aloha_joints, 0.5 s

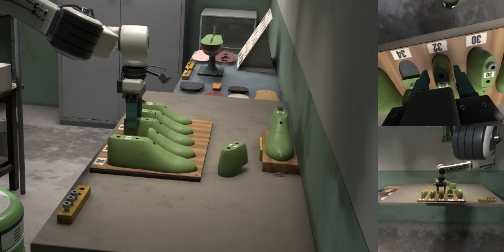R joints -10 80 -112 133 67 -81 -84, 466 357 69, 0 1 -100, -77 63 0, 55. Torso joints 474. Base. Camera 1854 -397 566, -79 53 -31, 55 84 5
[-0.170, 1.392, -1.957, 2.328, 1.166, -1.421, -1.465, 0.59, 0.474, 0.000, 0.000, 0.000]

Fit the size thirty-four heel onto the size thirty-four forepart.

[-0.113, 1.441, -1.789, 2.210, 1.335, -1.472, -1.219, 0.68, 0.474, 0.000, 0.000, 0.000]
